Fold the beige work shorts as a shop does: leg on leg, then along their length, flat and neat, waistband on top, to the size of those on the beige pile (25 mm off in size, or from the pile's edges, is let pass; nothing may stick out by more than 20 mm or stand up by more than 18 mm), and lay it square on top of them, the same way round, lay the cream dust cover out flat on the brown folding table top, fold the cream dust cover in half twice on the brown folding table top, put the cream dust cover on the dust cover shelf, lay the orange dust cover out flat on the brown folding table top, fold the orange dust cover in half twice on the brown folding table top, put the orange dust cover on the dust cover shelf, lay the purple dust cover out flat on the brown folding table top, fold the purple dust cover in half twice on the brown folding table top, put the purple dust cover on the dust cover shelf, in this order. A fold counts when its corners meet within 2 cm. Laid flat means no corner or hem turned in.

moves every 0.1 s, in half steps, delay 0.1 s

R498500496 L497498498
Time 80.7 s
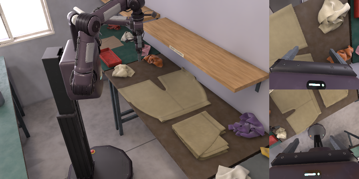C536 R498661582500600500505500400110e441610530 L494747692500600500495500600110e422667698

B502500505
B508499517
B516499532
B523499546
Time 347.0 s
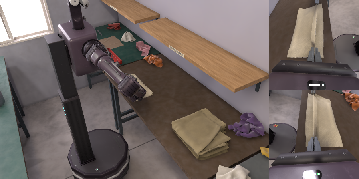C536 R486790623489568572582465545002e481691519 L455790687552568448415534460002e375686750

L498500499
hold
hold
hold
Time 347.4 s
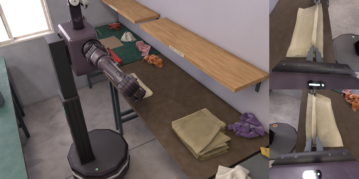C536 R485790623489568572582465545014e481691519 L455790687552568448415534460007e375686750

R498498499500500500497
hold
R500498500500500500506
hold
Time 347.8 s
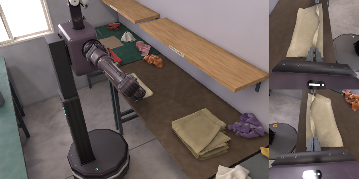C536 R485790623489568572582465545002e481691519 L455790687552568448415534460007e375686750

hold
hold
hold
hold
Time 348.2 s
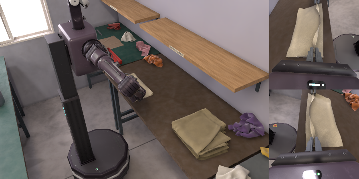C536 R486790623489568572582465545006e481691519 L455790687552568448415534460007e375686750

R498500499500500500508 L498498499500500500508
R495498497 L496498498
R493496496500500500507 L493496496500500500515
R493494496 L491494495
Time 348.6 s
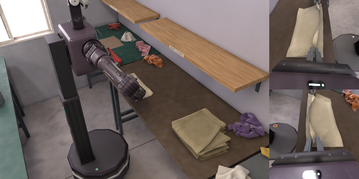C536 R485790623489568572582465545021e481690518 L454790687552568448415534460012e375686750

R491496495500500500508 L491494495500500500517
R491496495 L493496496
R492494498500500500507 L493496496500500500507
R492494498 L493496496
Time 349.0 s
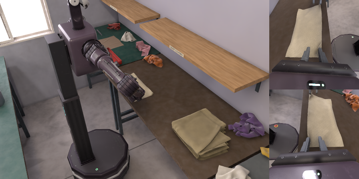C536 R484789622489568572582465545036e480689518 L453789686552568448415534460036e373685749

R493496496 L493494496
R494496495 L493494496
R494494495 L492494498
R496486495 L494488499
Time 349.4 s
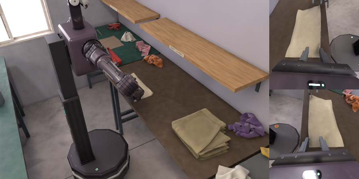C536 R482788622489568572582465545036e480688517 L452788686552568448415534460036e372685749

R497478496 L496480500e479496496
R500470496 L495468504
R504464493499500502500 L494462508
R513462493495500509500 L500462513496500507500
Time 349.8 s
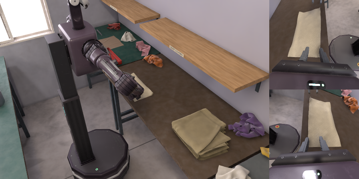C536 R482783621489568572582466545036e478686515 L451783687552568448415534460036e367683749

R521464497492500516500 L502466519492500516500
R527472500489498521500 L505472521488500523500
R529478501487500525500 L505478521487500525500
R520486501490500520500 L503484515490500520500
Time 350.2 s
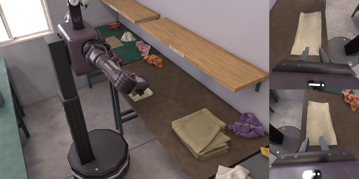C536 R488775620478571567587483547036e480683516 L452775691541571443411517458036e365679748

R511492501494500512500 L502490510494500512500
R503494499
hold
hold
